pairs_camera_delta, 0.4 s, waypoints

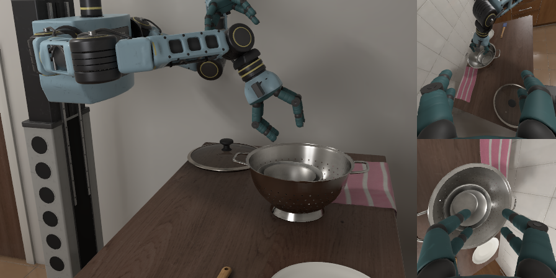R 175 -28 1020, 53 84 11, 80 -45 -39, 51, tips 19 -34 131, 19 34 131, -19 34 131, -19 -34 131. L 63 -311 1238, 21 83 -51, -92 35 19, 112, tips 19 66 131, 19 -66 131, -19 -66 131, -19 66 131. Camera 496, -2 -95 -31

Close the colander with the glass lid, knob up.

R: position x=-18 y=-8 z=+47 rotation rx=+4.9 ry=+4.3 rz=+2.2 grip=+1 thumb thumb_x=+0 thumb_y=-1 thumb_z=+1 index index_x=+0 index_y=+0 index_z=+0 middle middle_x=+0 middle_y=+0 middle_z=+0 ring ring_x=+0 ring_y=+0 ring_z=+0 | L: position x=-1 y=-28 z=-31 rotation rx=-8.4 ry=+0.9 rz=-2.1
